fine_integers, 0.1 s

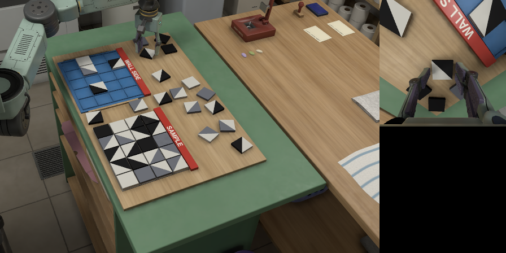R 773 310 41, 0 0 -100, -72 69 0, 56. Base. Camera 192 -1008 1081, 37 61 -70, 89 -45 8
77322,31045,4122,-12264,28890,26,5638,0,0,0

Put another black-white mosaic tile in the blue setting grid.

77320,31061,3673,-12270,28881,24,5638,-14,-10,-1
